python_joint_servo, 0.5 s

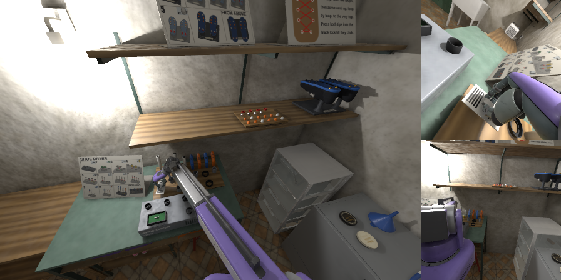R joints -35 79 275 37 -66 -78, 620 537 79, 0 1 -100, -20 98 1, 9, tips 16 37 121, 24 61 123, 6 60 123, -8 28 67, -16 30 58. Torso joints 708. Base. Camera 43 176 922, 80 2 -60, 3 -100 0
arm.servo_j([-0.616, 1.374, 0.275, 0.651, -1.158, -1.358])
arm.gripper.move(0.009)
arm.move_thumb(0.016, 0.037, 0.121)
arm.move_index(0.024, 0.061, 0.123)
arm.move_middle(0.006, 0.060, 0.123)
arm.move_ring(-0.008, 0.028, 0.067)
arm.move_little(-0.016, 0.030, 0.058)
torso.move(0.708)
base.move(0.000, 0.000, 0.000)

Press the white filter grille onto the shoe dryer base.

arm.servo_j([-0.662, 1.417, 0.194, 0.533, -0.960, -0.938])
arm.gripper.move(0.000)
arm.move_thumb(0.018, 0.058, 0.112)
arm.move_index(0.022, 0.051, 0.120)
arm.move_middle(0.005, 0.048, 0.117)
arm.move_ring(-0.008, 0.029, 0.064)
arm.move_little(-0.016, 0.031, 0.057)
